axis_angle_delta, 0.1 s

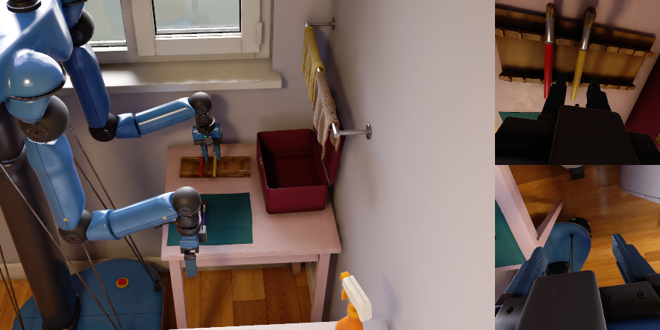R 394 -239 121, 0 0 -100, 0 -100 0, 94. L 452 265 69, 13 -1 -99, 99 -4 13, 31. Base. Camera 495 -1392 1468, 4 75 -66, 100 -5 0

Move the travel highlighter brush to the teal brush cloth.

right position: 0.0 0.0 0.0
left position: 0.4 0.8 -2.3; rotation: 1.00 -0.05 -0.03 0.3
base: 0.0 0.0 0.0
